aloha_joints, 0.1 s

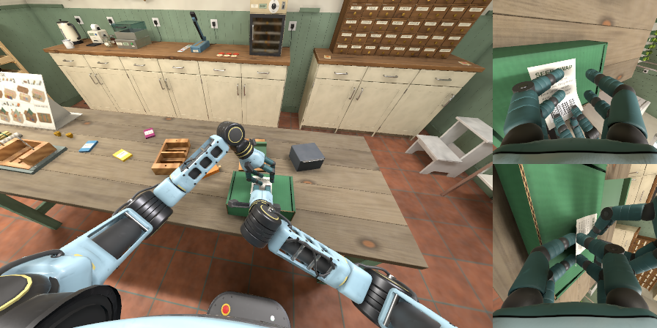R joints 25 13 -65 120 -16 -97 62, 440 6 106, 75 2 -67, 67 1 75, 0, tips 19 -3 130, 19 8 131, -19 7 130, -19 -4 130. L joints 45 14 -39 85 64 -90 134, 512 -6 118, -1 -54 -84, -1 -84 54, 29, tips 19 23 131, 19 -23 131, -19 -23 131, -19 23 131. Torso joints 697. Base. Camera 132 11 596, 67 10 -74, 14 -99 0
[0.784, 0.238, -0.678, 1.477, 1.110, -1.577, 2.332, 0.26, 0.019, 0.023, 0.131, 0.019, -0.023, 0.131, -0.019, -0.023, 0.131, -0.019, 0.023, 0.131, 0.435, 0.223, -1.136, 2.093, -0.274, -1.698, 1.079, 0.00, 0.019, -0.003, 0.130, 0.019, 0.008, 0.131, -0.019, 0.007, 0.130, -0.019, -0.004, 0.130, 0.697, 0.000, 0.000, 0.000]

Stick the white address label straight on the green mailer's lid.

[0.763, 0.232, -0.689, 1.455, 1.094, -1.544, 2.310, 0.27, 0.019, 0.023, 0.131, 0.019, -0.023, 0.131, -0.019, -0.023, 0.131, -0.019, 0.023, 0.131, 0.435, 0.222, -1.137, 2.092, -0.274, -1.702, 1.078, 0.00, 0.019, 0.003, 0.127, 0.019, -0.005, 0.124, -0.019, -0.005, 0.124, -0.019, 0.005, 0.125, 0.697, 0.000, 0.000, 0.000]
